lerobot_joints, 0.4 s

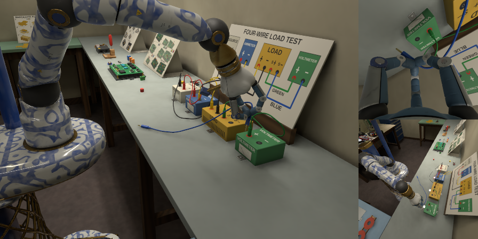R joints 74 42 59 87 -34 41 -34, 598 -306 174, 52 -4 -85, 79 40 46, 7, tips 0 -16 129, 8 -6 135, -7 -5 135. Torso joints 513. Base. Camera 137 -855 474, 36 83 -43, 92 -40 0
{"j1.pos": 73.6, "j2.pos": 42.5, "j3.pos": 59.4, "j4.pos": 86.9, "j5.pos": -34.0, "j6.pos": 41.0, "j7.pos": -34.3, "grip.pos": 5, "thumb_x.pos": 0.0, "thumb_y.pos": -15.9, "thumb_z.pos": 128.8, "index_x.pos": 8.0, "index_y.pos": -5.5, "index_z.pos": 134.7, "middle_x.pos": -7.4, "middle_y.pos": -5.1, "middle_z.pos": 134.6, "t1.pos": 513.2, "forward.pos": 0.0, "left.pos": 0.0, "turn_left.pos": 0.0}

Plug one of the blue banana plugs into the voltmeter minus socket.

{"j1.pos": 81.1, "j2.pos": 56.3, "j3.pos": 67.2, "j4.pos": 90.6, "j5.pos": -27.3, "j6.pos": 21.5, "j7.pos": -36.3, "grip.pos": 13, "thumb_x.pos": 0.0, "thumb_y.pos": -8.8, "thumb_z.pos": 124.4, "index_x.pos": -18.3, "index_y.pos": -10.3, "index_z.pos": 112.6, "middle_x.pos": 18.6, "middle_y.pos": -11.0, "middle_z.pos": 112.4, "t1.pos": 513.2, "forward.pos": 0.1, "left.pos": 0.0, "turn_left.pos": 0.0}
